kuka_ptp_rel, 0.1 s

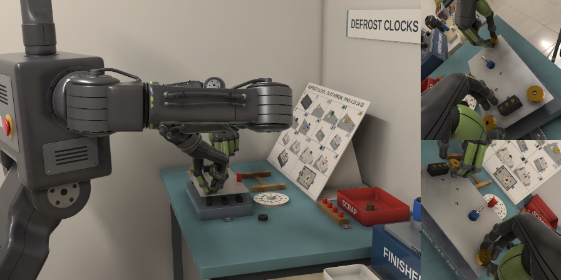R joints 86 26 -105 127 -140 91 -70, 397 -47 78, 2 0 -100, 100 -5 2, 7, tips 6 34 122, 26 60 125, 5 54 123, -10 43 56, -22 42 51. L joints 68 23 -61 61 99 -90 -80, 529 100 84, 1 0 -100, 39 92 0, 35, tips 15 -22 124, 24 -71 125, 6 -72 125, -10 -40 66, -22 -39 59. Torso joints 439. Base. Camera -304 -1091 514, 54 80 -24, 82 -57 -3

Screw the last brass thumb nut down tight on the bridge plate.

R: PTP_REL {A1 -0.16, A2 -0.51, A3 0.13, A4 -0.22, A5 0.13, A6 0.97, A7 0.90}
R: GRIP(0.2)
R: SET_thumb({thumb_x -3.6, thumb_y -0.8, thumb_z 0.5})
R: SET_index({index_x 0.0, index_y 1.4, index_z 1.5})
L: GRIP(34.8)
